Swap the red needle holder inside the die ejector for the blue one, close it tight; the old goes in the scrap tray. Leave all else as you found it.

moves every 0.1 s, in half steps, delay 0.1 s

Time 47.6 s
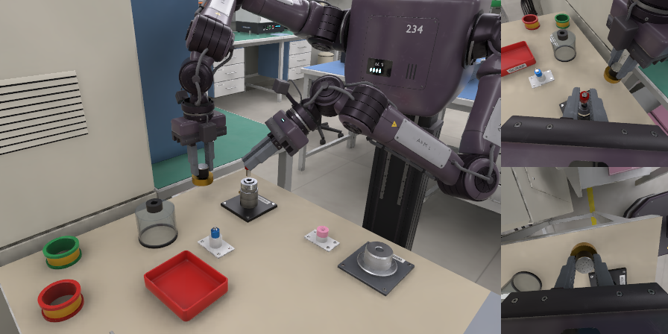C526 R473593437500600500579500561028e488498507 L498579421424563484480501598014e614586423

L470480407501494503500
L468488397499492502500e477468464
L466494396498490504500e485466459
L466502396497488505500e489464454
L469508395498486504500e489462459
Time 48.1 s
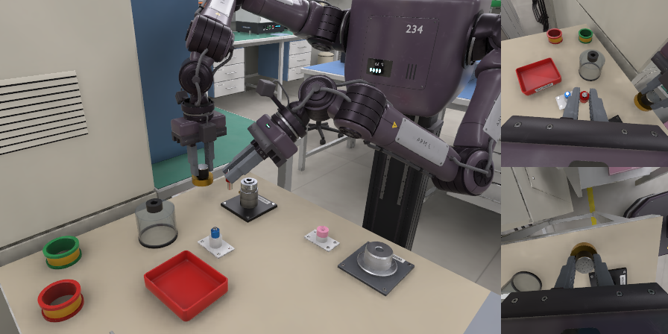C526 R473593437500600500579500561028e488498507 L487577392424561477471500596014e608578414

L469516395498486504500e486462464
L469524400498488504500e484462470
L472540408498490504500e482466478
L478550422498492504500e482470487
L489550450498494504500e488484496
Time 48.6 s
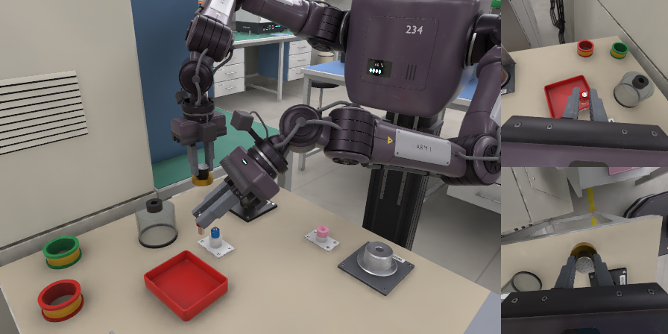C526 R473593437500600500579500561028e488498507 L478586366425559469462500592014e604568407

L498540477
L503522495497498501500
L504506500
hold
hold
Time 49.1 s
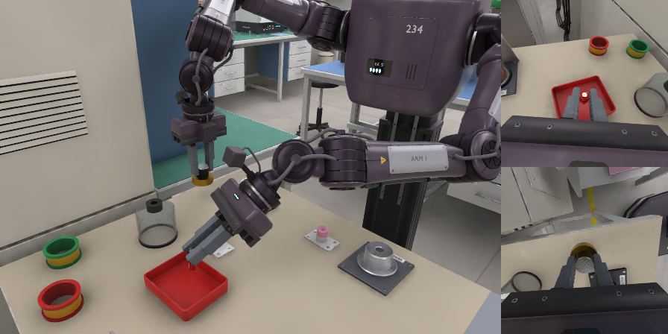C526 R473593437500600500579500561028e488497507 L477592363426558467460501592014e604568407

L504510502
L504522502
L504526500
L503524499
L504518500
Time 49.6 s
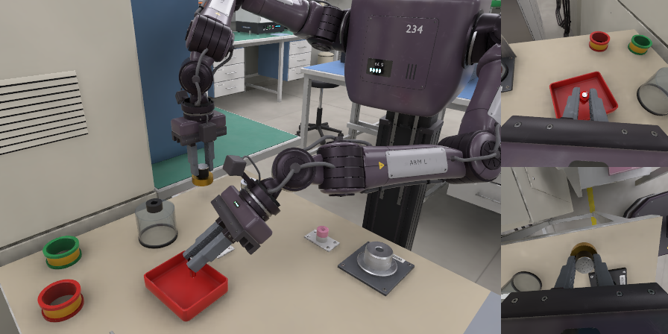C526 R473593437501600500579500561028e488497507 L477597363426558467460501592014e604569408

L504510502
L504504502
hold
hold
hold
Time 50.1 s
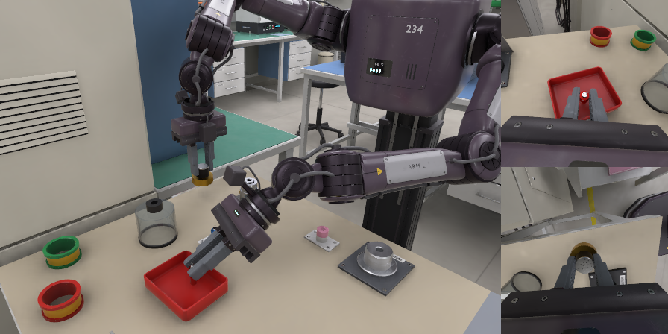C526 R473593437501600500579500561028e488497507 L477599363426558467460501592014e604570408

L504498500502500501523
hold
hold
hold
L502498501
hold
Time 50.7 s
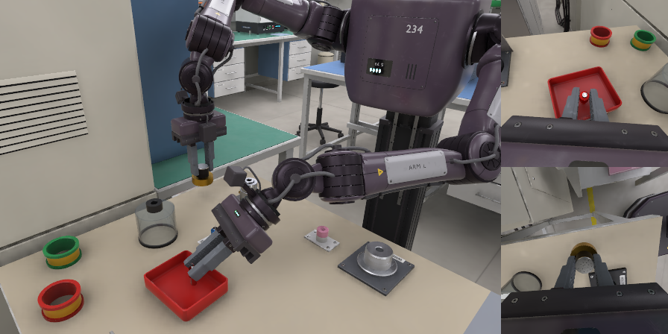C526 R473593437500600500579500561028e488497507 L477600363425558468460500592030e604569408

hold
hold
L504492502
L504482502
L504472500
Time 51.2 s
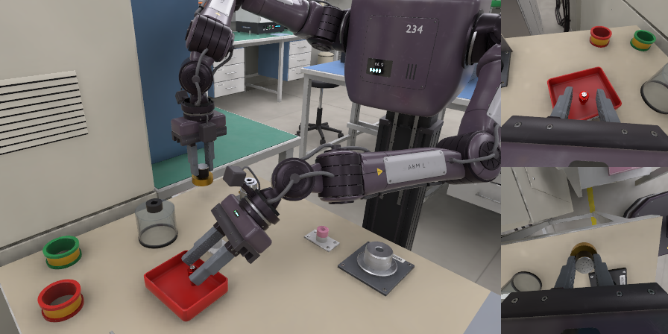C526 R473593437501600500579500561028e488497507 L477599363425558468460500592037e604569408

L504464500
L505458507
L507460521501502498500
L514468545502506496500e501510507
L518478567502508496500e508524515
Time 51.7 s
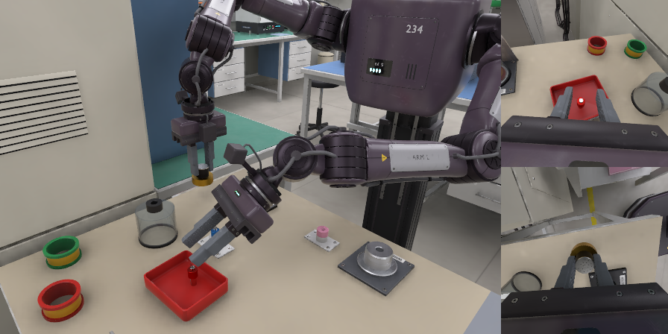C526 R473593437501600500579500561028e488498507 L478589366426559469461500592037e605570407

L523490580502510496500e511526519
L524502583502510496500e513526520
L521516571502508496500
L515528552502506496500
L508532529501504498500
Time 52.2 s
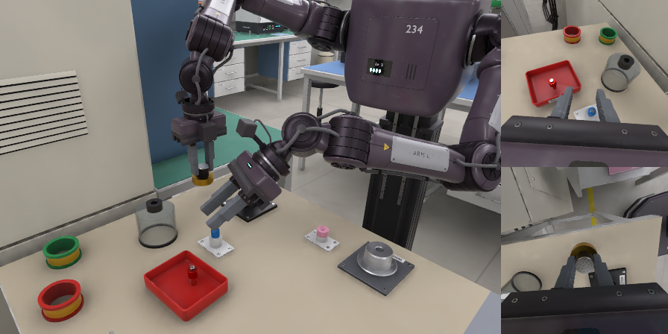C526 R474593437500600500579500561028e488498507 L483590386425562475469500595037e610577412

L505532513
L504528502
L503520499
L504514500
L504510502
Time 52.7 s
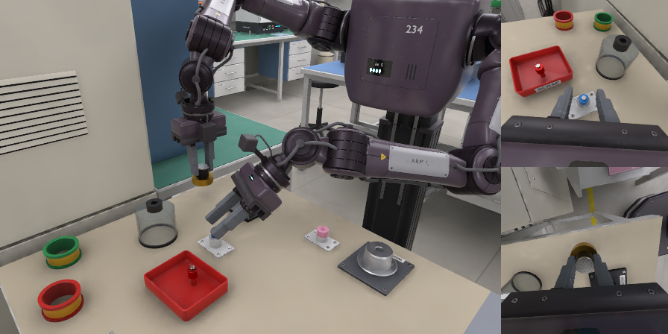C526 R473593437501600500579500561028e488498507 L483598389426562477470500595037e612578412

L502506501
hold
hold
hold
L504498502500500500463
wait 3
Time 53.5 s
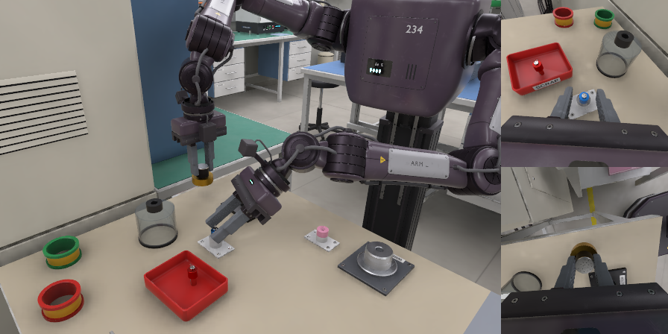C526 R473593437501600500579500561028e488498507 L483599389426563477470500595033e612578412

hold
hold
hold
hold
L503496499
L503490499
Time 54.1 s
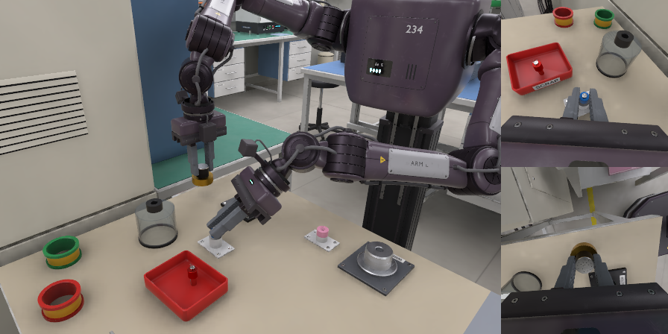C526 R473593437501600500579500561028e488498507 L483599389426563477470500595014e612578412

L504484500
L504480502
L502474501
L502470501e487496505
L504460504e486496506
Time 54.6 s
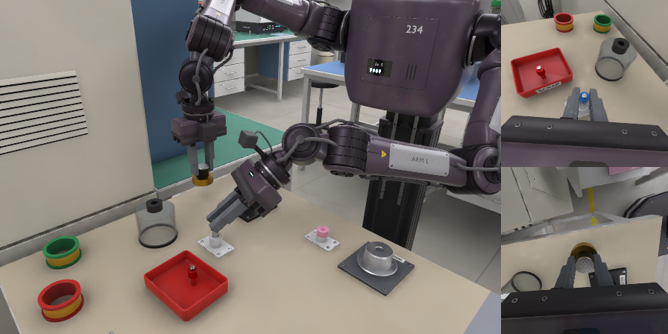C526 R473593437501600500579500561028e488498507 L483593389426563477470500595014e610578412

L509446513500502500500e484494505
L517434533500504500500e486500511
L530434562500506500500e491510522
L540448582500506500500e497520534
L544466596500508500500e502528541
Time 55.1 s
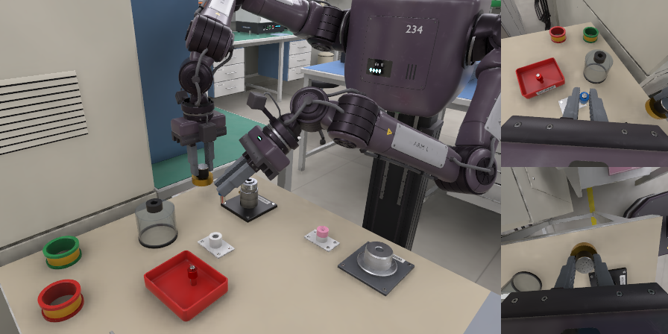C526 R473593437501600500579500561028e488497507 L489578401425562479474500596014e609580417

L543486597500508500500e511530541
L542504595501508498500
L537520579501506498500
L524528550500504500500
L513526524
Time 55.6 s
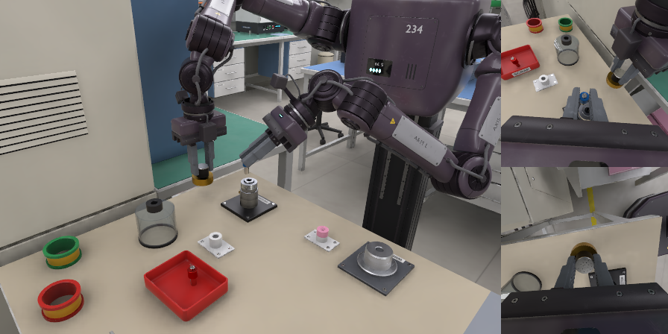C526 R474593437500600500579500561028e488498507 L498580422424562483479500598014e615587423

hold
L504502504
L504498502
hold
hold
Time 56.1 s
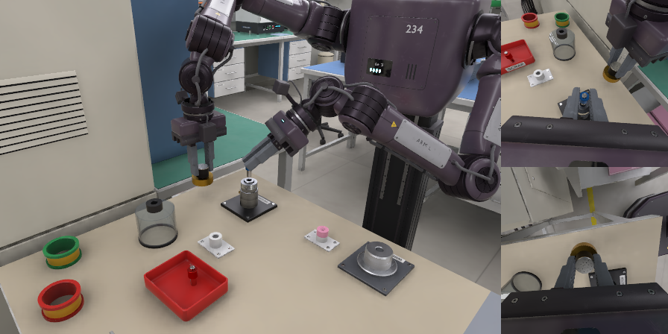C526 R473593437501600500579500561028e488498507 L499582424424563484480500598014e617587422

L504500500
L504504502
L503506504
L502508501
L502510501
L504510500
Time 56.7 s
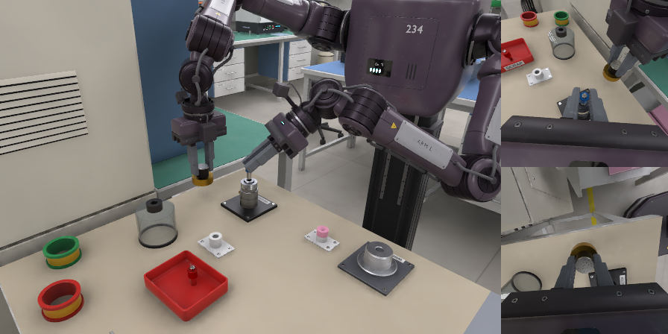C526 R473593437500600500579500561028e488498507 L498584424424563484479500598014e618587421

L504510500
L504510502
L504508502
L504510502
L504510502
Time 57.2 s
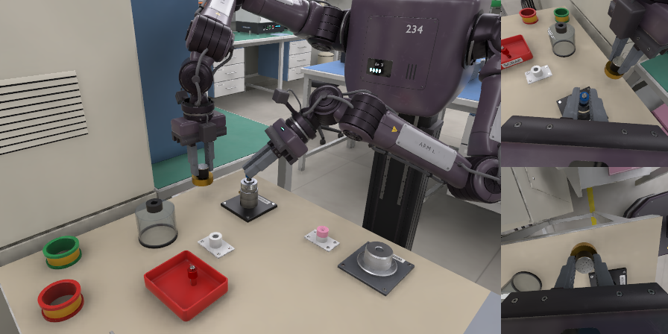C526 R473593437501600500579500561028e488498507 L499587424424563484479500598014e620586418

L504508502
L504506502
hold
hold
L502498501500500500500
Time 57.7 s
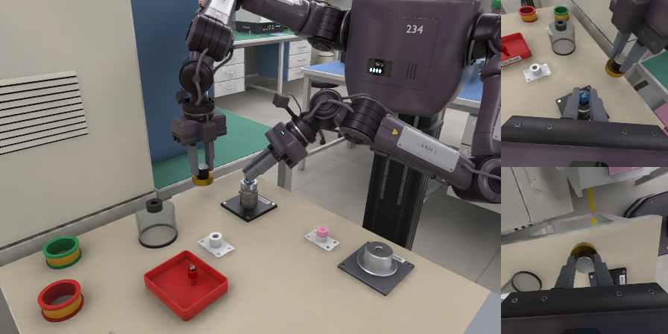C526 R473593437501600500579500561028e488498507 L498588424423562484479500598014e621586417

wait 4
L502498501500500500523
hold
hold
hold
L504498500
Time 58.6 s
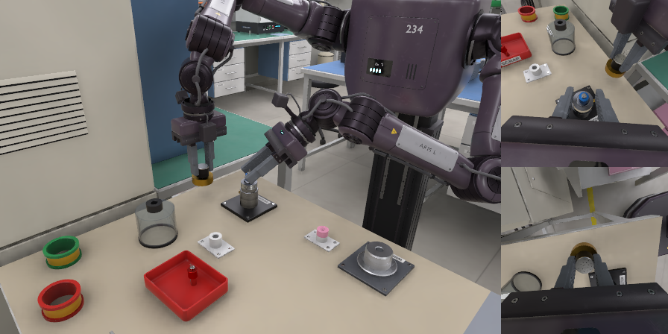C526 R473593437501600500579500561028e488498507 L498588424424562484479500598037e621586418

hold
Le498492490
Le494478468
L502500501500502500500e493466452
Le492458449
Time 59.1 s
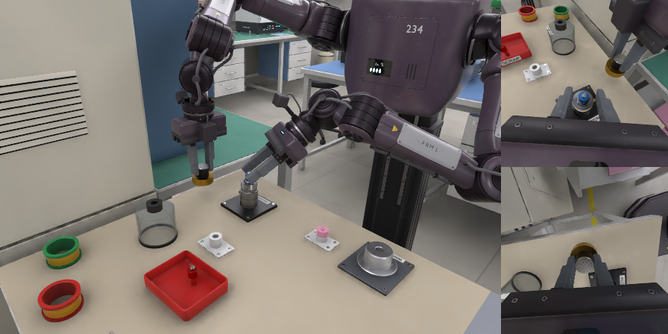C526 R473593437501600500579500561028e488498507 L498588424423562484480500598037e620582411

Le492454449
L504498500e492450449
Le490446453
Le489442454
Le487440458
